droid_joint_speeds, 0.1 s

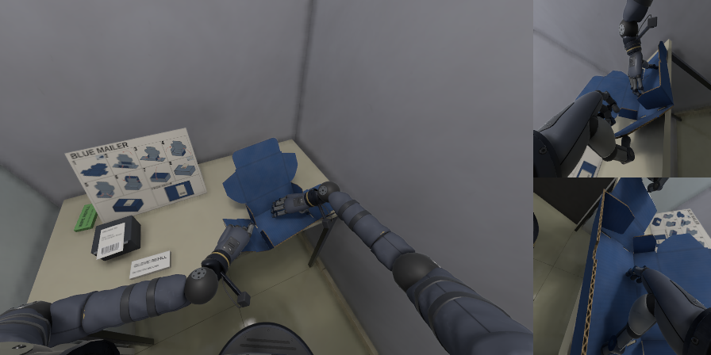R joints 38 19 -48 63 75 -58 -87, 578 -74 6, 28 5 -96, -12 99 2, 96, tips 15 -26 115, 21 119 116, 4 120 117, -13 120 113, -28 116 94. L joints 15 46 -70 126 -34 -57 57, 415 100 99, 53 5 -85, -74 52 -43, 31, tips 16 -15 107, 16 -79 108, 6 -43 74, -10 -40 66, -21 -39 59. Torso joints 772. Base. Camera 129 5 704, 69 4 -73, 5 -100 0

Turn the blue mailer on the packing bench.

[0.00, 0.00, 0.00, 0.00, 0.00, 0.00, 0.00, 0.00, 0.000, 0.000, 0.000, 0.000, 0.000, 0.000, 0.000, 0.000, 0.000, 0.000, 0.000, 0.000, 0.000, 0.000, 0.000, -0.27, 0.37, 0.17, 0.21, -0.10, -0.13, 0.26, 0.68, 0.000, 0.000, 0.000, 0.000, 0.000, 0.000, 0.000, 0.000, 0.000, 0.000, 0.000, 0.000, 0.000, 0.000, 0.000, 0.000, 0.000, 0.000, 0.00]
